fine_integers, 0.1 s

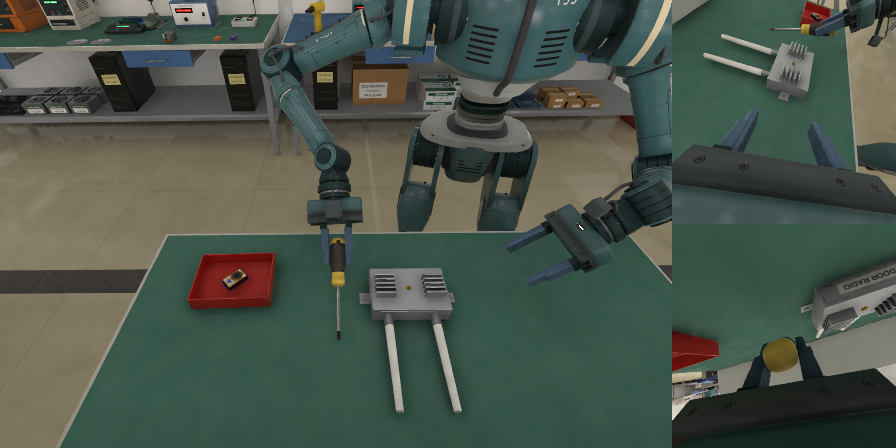R 489 -274 71, 74 24 -63, -23 97 10, 33. L 440 71 103, 26 -74 -62, -94 -33 0, 70. Base. Camera 922 -157 591, -70 -19 -69, -25 97 -1
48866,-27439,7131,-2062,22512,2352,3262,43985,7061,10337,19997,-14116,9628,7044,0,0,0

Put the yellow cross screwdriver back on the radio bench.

48932,-27783,6707,-2206,22156,2377,0,43956,7049,10333,19998,-14116,9629,7044,3,-7,0
